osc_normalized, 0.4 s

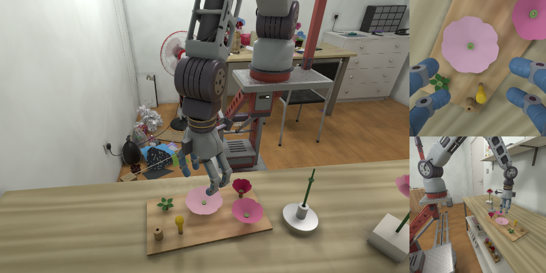R 650 -322 939, -1 0 -100, 81 59 -1, 73, tips 18 -48 147, 18 40 143, -18 40 143, -18 -40 142. Base. Camera 1062 -362 1327, -84 9 -54, 12 99 -1

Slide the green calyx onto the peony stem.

[-0.142, -0.492, -0.234, -0.005, -0.011, 0.000, 0.21, 0.000, 0.073, -0.083, 0.000, -0.041, -0.043, 0.000, -0.041, -0.043, 0.000, 0.042, -0.036, 0.000, 0.000, 0.000]
